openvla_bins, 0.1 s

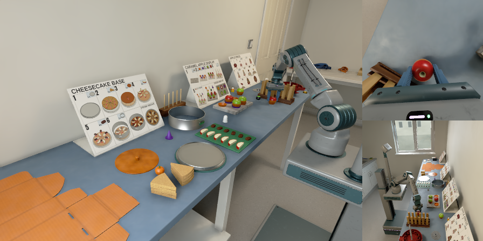R 657 -152 1608, -2 91 42, -100 0 -5, 52. Base. Camera 544, 3 -91 -42

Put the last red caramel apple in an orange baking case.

128 125 126 128 128 128 98 128 128 128
